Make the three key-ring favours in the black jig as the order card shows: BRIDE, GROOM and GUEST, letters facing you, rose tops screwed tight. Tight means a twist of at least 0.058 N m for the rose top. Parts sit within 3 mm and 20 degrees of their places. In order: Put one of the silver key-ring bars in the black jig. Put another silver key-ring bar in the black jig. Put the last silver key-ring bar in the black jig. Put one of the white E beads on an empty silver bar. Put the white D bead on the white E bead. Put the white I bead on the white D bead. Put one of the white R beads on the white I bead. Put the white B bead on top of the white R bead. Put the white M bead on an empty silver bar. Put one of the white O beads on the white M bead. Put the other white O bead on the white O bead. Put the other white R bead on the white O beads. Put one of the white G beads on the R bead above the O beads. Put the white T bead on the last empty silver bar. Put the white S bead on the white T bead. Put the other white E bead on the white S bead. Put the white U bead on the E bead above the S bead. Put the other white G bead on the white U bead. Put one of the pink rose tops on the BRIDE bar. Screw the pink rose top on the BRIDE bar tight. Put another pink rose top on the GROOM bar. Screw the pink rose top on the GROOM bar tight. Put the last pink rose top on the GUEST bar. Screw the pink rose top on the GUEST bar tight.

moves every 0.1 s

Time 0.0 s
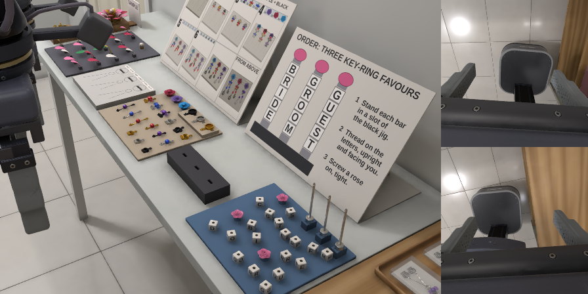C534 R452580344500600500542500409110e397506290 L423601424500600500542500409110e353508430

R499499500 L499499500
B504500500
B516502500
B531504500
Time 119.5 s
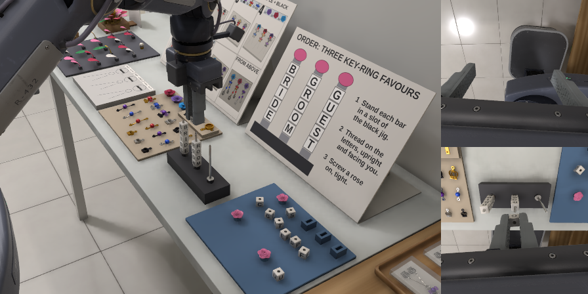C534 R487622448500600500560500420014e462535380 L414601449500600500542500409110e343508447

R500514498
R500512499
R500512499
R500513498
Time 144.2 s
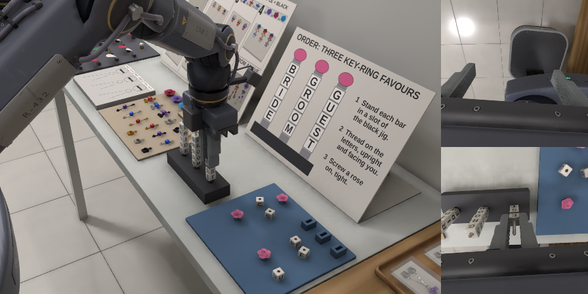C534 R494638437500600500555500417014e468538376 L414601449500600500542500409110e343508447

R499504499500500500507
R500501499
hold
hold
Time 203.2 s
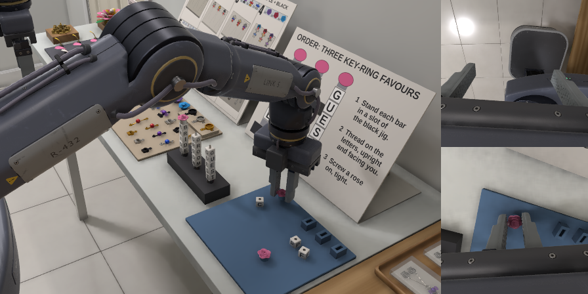C534 R528650428500600500582500442020e479557376 L414601449500600500542500409110e343508447

R486463505500467500500
R483466508500459499500
R481474508499455500500
R480480509500453500500
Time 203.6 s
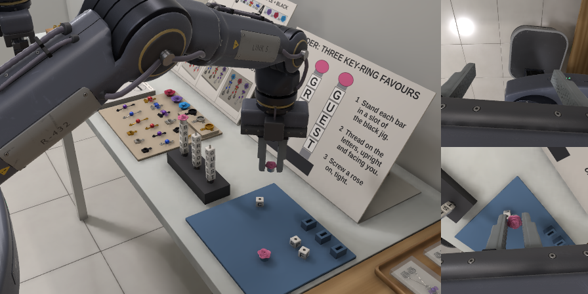C534 R521635431500600500600500499020e477548373 L414601449500600500542500409110e343508447

R481484509500453500500
R480487509500452500500
R480489509500453500500
R481491508500453500500
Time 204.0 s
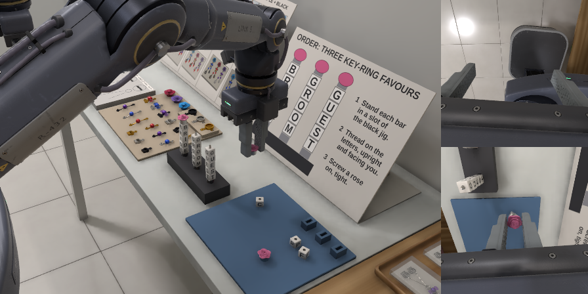C534 R513630435500600500577500564020e475544372 L414601449500600500542500409110e343508447

R481492508500453500500
R481493508500453500500
R481493509500453500500
R480493509500452501500
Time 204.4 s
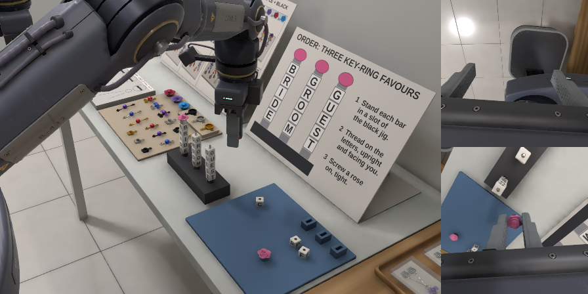C534 R505627439500600500516500599020e475543371 L414601449500600500542500409110e343508447

R480493509500453500500
R481494508501453500500
R481493509501452500500
R481493508500453500500
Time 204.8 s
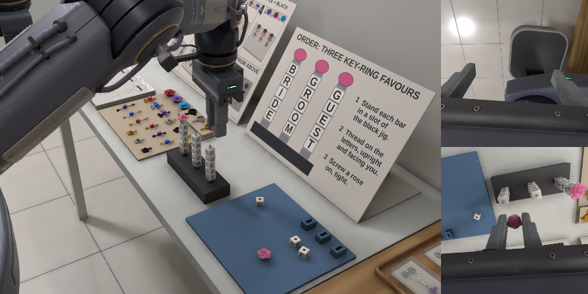C534 R497624444500600500448500585020e475543371 L414601449500600500542500409110e343508447

R480494508500453500500
R482494508500456500500
R485495507500463500500e504508502
R488497505500472501500e513520498
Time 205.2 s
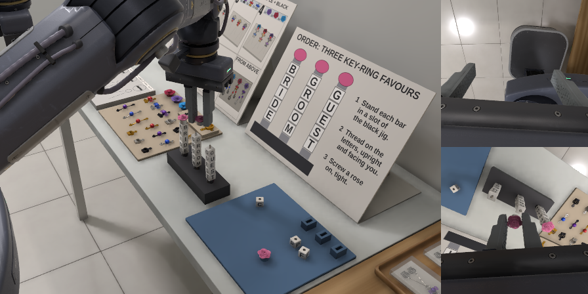C534 R489622447500600500407500537020e475545372 L414601449500600500542500409110e343508447

R492498502500482501500e521532494
R498498500500493500500e516526495
hold
hold
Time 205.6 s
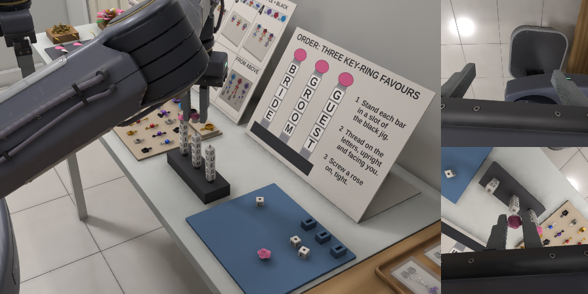C534 R488621448500600500402500521020e481554371 L414601449500600500542500409110e343508447

hold
hold
R499501499501499500500
R499504499
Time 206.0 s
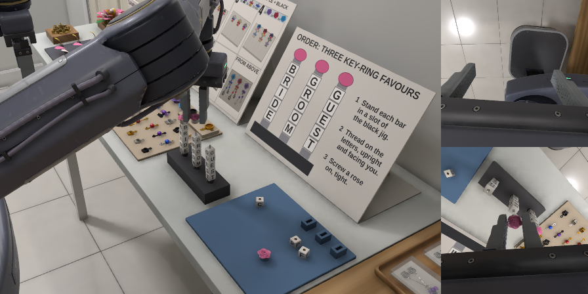C534 R487622448500600500402500521020e481554370 L414601449500600500542500409110e343508447

R500505499
R500505499
R499505499
R499505499
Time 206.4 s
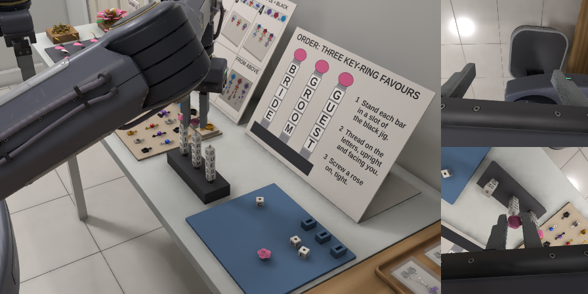C534 R487624448500600500402500521020e482555370 L414601449500600500542500409110e343508447

R500504499
R500504499
R499505499
R499505499
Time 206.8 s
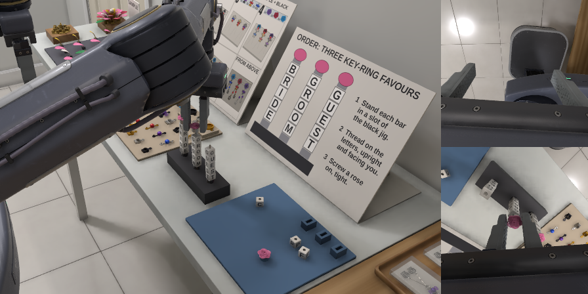C534 R487627448500600500402500521020e482556371 L414601449500600500542500409110e343508447

R500504499
R500504499
hold
hold
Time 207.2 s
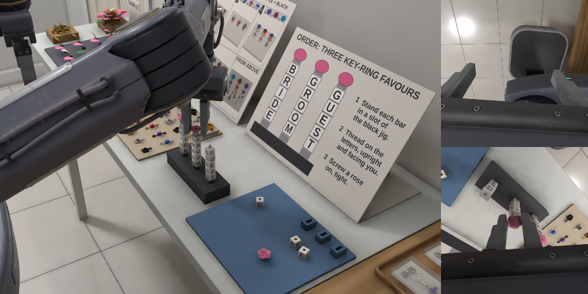C534 R488628448500600500402500521021e482557371 L414601449500600500542500409110e343508447

R498501499500515500500
R498501499500531500500
R499502499500545500500
R499502499500553501500e497496502
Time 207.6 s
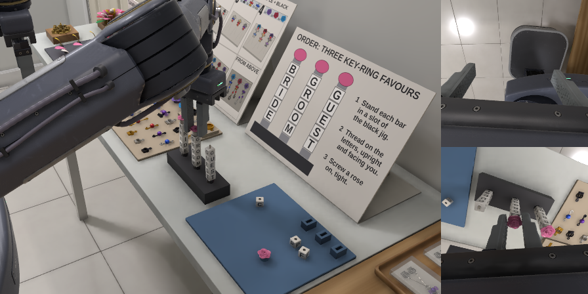C534 R488628448501600500424500565020e481554371 L414601449500600500542500409110e343508447

R499502499500558501500
R499502499500558501500
R499502499500558500500
R499502499500557500500
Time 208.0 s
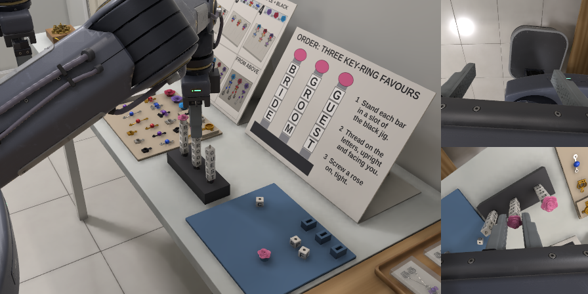C534 R488628448500600500499500600020e479551373 L414601449500600500542500409110e343508447

R499502499500558500500e495494503
R499502499500558500500
R499502499501557500500
R499502500501558500500
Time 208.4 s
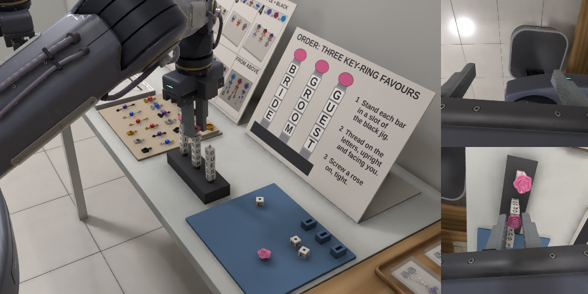C534 R487628448500600500575500566020e476547374 L414601449500600500542500409110e343508447

R499502500500557500500
R499502500500558500500e493495505
R500502499501558500500
R500502498501558500500
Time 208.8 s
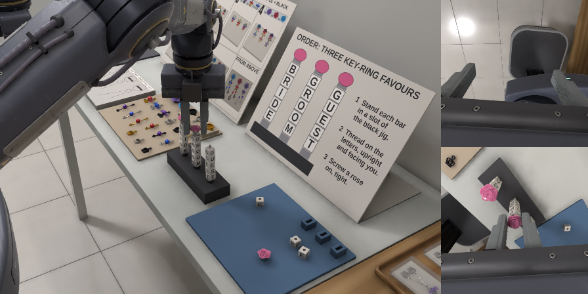C534 R487628448500600500599500486020e472544376 L414601449500600500542500409110e343508447

R500502499500558500500
R499502499500558500500
R499502499500558500500
R499502498500558500500
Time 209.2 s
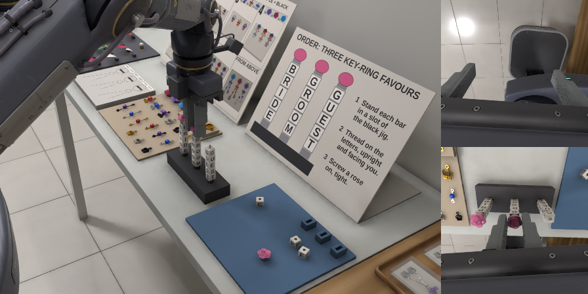C534 R488628448500600500554500416020e467540379 L414601449500600500542500409110e343508447

R499502498500557501500e492496505
R500502498500558501500
R500502499500558500500
R499502499500558500500
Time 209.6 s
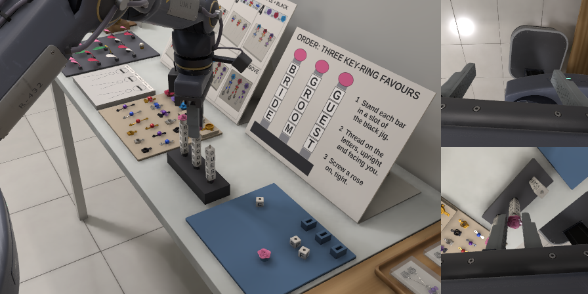C534 R488628448500600500472500404020e463537381 L414601449500600500542500409110e343508447

R499502498500558500500
R499502498500559500500
R499502498500559500500
R499502498500555500500e489498507
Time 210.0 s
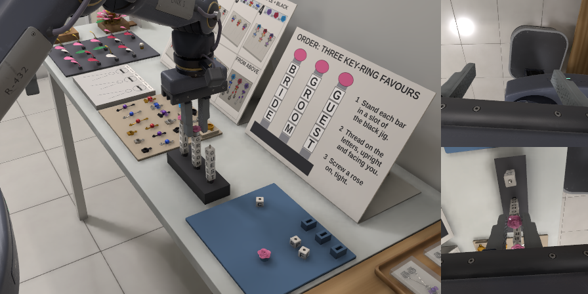C534 R488628448500600500414500449020e457535385 L414601449500600500542500409110e343508447

R499502499500542500500
R499502499500528500500
R499502499500521500500
R499502498500520500500
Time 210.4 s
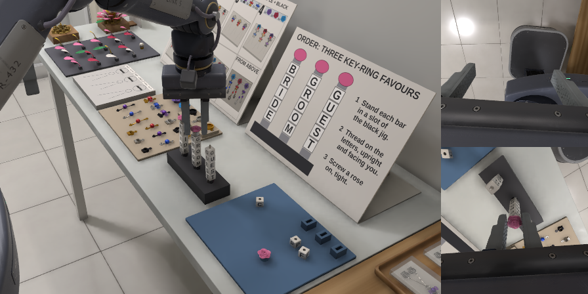C534 R488628448500600501400500499020e454535386 L414601449500600500542500409110e343508447

R499502498500520500500
R499502498500519501500
R499502499500516501500
R499502499499512500500
